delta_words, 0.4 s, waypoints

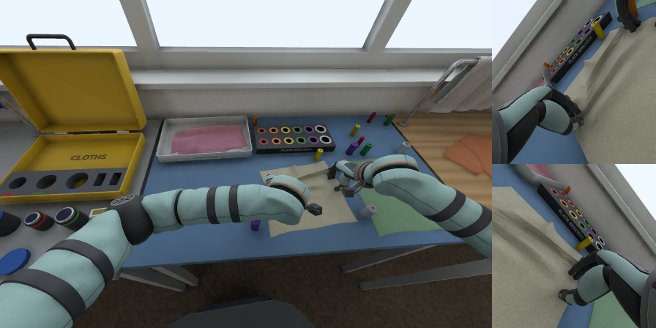R 290 480 304, 1 100 0, -12 0 99, 30, tips 13 19 105, 18 61 105, 4 61 105. L 88 480 252, 0 100 0, 6 0 -100, 0, tips 13 -35 103, 18 -47 104, 4 -47 104. Base. Head -8 38. Camera 493, 3 79 61, 100 -3 0

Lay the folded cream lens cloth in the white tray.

R right 1 down 3 near 8 tipnear 1 close 21t500507500i500499500m500493500 L right 0t500497499i500503499m500499500 B500500500 E499500
